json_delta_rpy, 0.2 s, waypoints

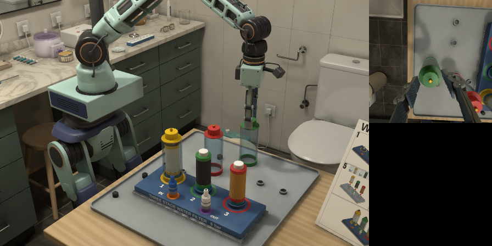R 580 135 169, 0 0 -100, 34 -94 0, 57. Base. Camera 1167 -946 794, -55 70 -47, 79 61 -2

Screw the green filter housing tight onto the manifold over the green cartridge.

{"arm": {"position": {"x": 0.0, "y": 0.1, "z": -0.1}, "grip": 0.25}, "base": {"forward": -0.1, "left": 0.0, "turn_left": 0.0}}
